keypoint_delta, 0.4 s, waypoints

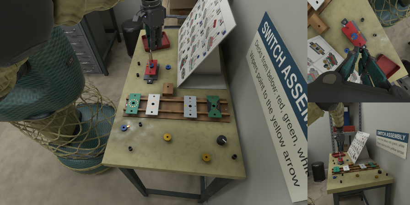R -30 405 605, -1 100 0, -48 0 88, 10. Camera 521, -7 80 60, 100 8 0

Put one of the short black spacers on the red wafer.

R500508499498499505502499497
